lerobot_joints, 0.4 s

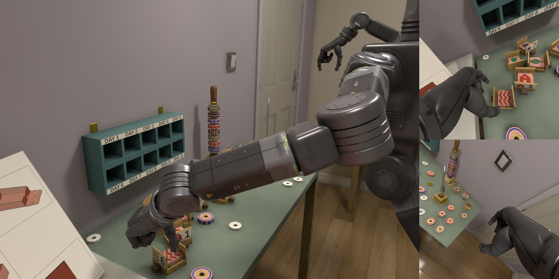R joints 110 76 -78 109 100 -79 7, 420 -321 405, 0 0 -100, 87 50 0, 35, tips 15 13 124, 15 81 126, 6 43 74, -10 40 66, -22 39 59. L joints 109 117 -127 73 124 -40 -32, 216 702 77, 12 -26 -96, -90 -43 1, 45, tips 15 -6 125, 15 -88 125, 6 -44 74, -10 -40 66, -22 -39 59. Torso joints 308. Base. Camera -316 993 499, 73 -61 -29, -64 -77 -1
{"right_j1.pos": 109.7, "right_j2.pos": 75.6, "right_j3.pos": -78.1, "right_j4.pos": 109.1, "right_j5.pos": 100.4, "right_j6.pos": -79.4, "right_j7.pos": 7.0, "right_grip.pos": 36, "right_thumb_x.pos": 15.1, "right_thumb_y.pos": 12.6, "right_thumb_z.pos": 124.2, "right_index_x.pos": 14.7, "right_index_y.pos": 80.8, "right_index_z.pos": 125.5, "right_middle_x.pos": 6.4, "right_middle_y.pos": 43.4, "right_middle_z.pos": 73.8, "right_ring_x.pos": -9.6, "right_ring_y.pos": 39.9, "right_ring_z.pos": 65.7, "right_little_x.pos": -21.7, "right_little_y.pos": 39.1, "right_little_z.pos": 59.0, "left_j1.pos": 109.3, "left_j2.pos": 116.7, "left_j3.pos": -126.9, "left_j4.pos": 73.1, "left_j5.pos": 124.4, "left_j6.pos": -39.8, "left_j7.pos": -31.9, "left_grip.pos": 47, "left_thumb_x.pos": 14.8, "left_thumb_y.pos": -5.7, "left_thumb_z.pos": 124.5, "left_index_x.pos": 15.1, "left_index_y.pos": -87.6, "left_index_z.pos": 125.3, "left_middle_x.pos": 6.4, "left_middle_y.pos": -43.7, "left_middle_z.pos": 74.1, "left_ring_x.pos": -9.7, "left_ring_y.pos": -40.0, "left_ring_z.pos": 65.7, "left_little_x.pos": -21.6, "left_little_y.pos": -38.9, "left_little_z.pos": 59.4, "t1.pos": 308.1, "forward.pos": 0.0, "left.pos": 0.0, "turn_left.pos": 0.0}

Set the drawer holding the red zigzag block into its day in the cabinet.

{"right_j1.pos": 109.8, "right_j2.pos": 75.6, "right_j3.pos": -78.1, "right_j4.pos": 109.1, "right_j5.pos": 100.4, "right_j6.pos": -79.5, "right_j7.pos": 7.0, "right_grip.pos": 37, "right_thumb_x.pos": 14.4, "right_thumb_y.pos": 12.1, "right_thumb_z.pos": 124.2, "right_index_x.pos": 14.7, "right_index_y.pos": 81.0, "right_index_z.pos": 125.6, "right_middle_x.pos": 6.5, "right_middle_y.pos": 44.0, "right_middle_z.pos": 73.1, "right_ring_x.pos": -9.6, "right_ring_y.pos": 40.1, "right_ring_z.pos": 65.5, "right_little_x.pos": -21.3, "right_little_y.pos": 38.8, "right_little_z.pos": 58.5, "left_j1.pos": 129.3, "left_j2.pos": 111.3, "left_j3.pos": -141.8, "left_j4.pos": 53.0, "left_j5.pos": 133.8, "left_j6.pos": -59.1, "left_j7.pos": -55.3, "left_grip.pos": 46, "left_thumb_x.pos": 14.8, "left_thumb_y.pos": -5.4, "left_thumb_z.pos": 124.5, "left_index_x.pos": 15.1, "left_index_y.pos": -87.8, "left_index_z.pos": 125.3, "left_middle_x.pos": 6.4, "left_middle_y.pos": -43.5, "left_middle_z.pos": 73.7, "left_ring_x.pos": -9.7, "left_ring_y.pos": -40.1, "left_ring_z.pos": 65.8, "left_little_x.pos": -21.1, "left_little_y.pos": -39.6, "left_little_z.pos": 58.6, "t1.pos": 307.6, "forward.pos": 0.0, "left.pos": 0.0, "turn_left.pos": 0.0}
